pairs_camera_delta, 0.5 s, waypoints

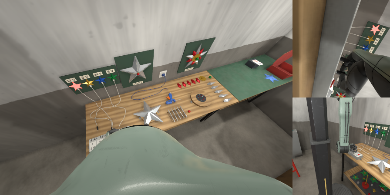R -216 294 829, 77 -26 58, -56 -72 41, 0, tips 18 42 128, 25 66 131, 8 54 77, -13 51 68. Base. Camera 916, 0 -57 -82

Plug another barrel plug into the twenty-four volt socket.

position x=+1 y=+5 z=+8 rotation rx=-0.2 ry=+0.2 rz=-0.2 thumb thumb_x=+6 thumb_y=+21 thumb_z=-11 index index_x=+4 index_y=-20 index_z=-14 middle middle_x=+0 middle_y=+0 middle_z=+1 ring ring_x=+0 ring_y=+0 ring_z=+1
